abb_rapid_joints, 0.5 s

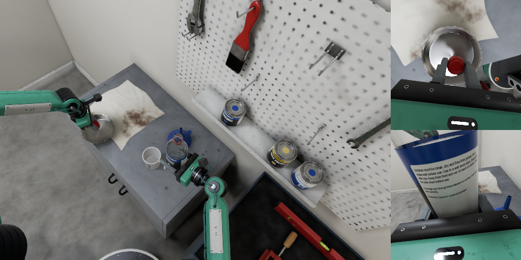R joints 36 -2 -47 74 -86 54 -70, 554 245 217, -11 98 -17, 99 11 0, 65. L joints 99 88 -134 95 -87 42 -22, 450 608 95, 21 -10 -97, -43 -90 0, 33. Torso joints 863. Camera 306 2 1090, 40 26 -88, 69 -71 11
T_ROB_R: MoveAbsJ [35.5,-2.2,-46.6,74.2,-86.5,54.0,-69.5], vmax, fine, tool0;
T_ROB_R: g_MoveTo 65.0;
T_ROB_L: MoveAbsJ [99.3,88.0,-134.3,95.2,-87.3,42.4,-21.6], vmax, fine, tool0;
T_ROB_L: g_MoveTo 33.2;
Set_torso [862.6];

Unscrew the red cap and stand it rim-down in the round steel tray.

T_ROB_R: MoveAbsJ [35.6,-2.0,-46.8,74.5,-86.6,53.9,-69.2], vmax, fine, tool0;
T_ROB_R: g_MoveTo 61.3;
T_ROB_L: MoveAbsJ [82.1,83.0,-126.4,89.7,-83.6,33.2,-24.0], vmax, fine, tool0;
T_ROB_L: g_MoveTo 27.4;
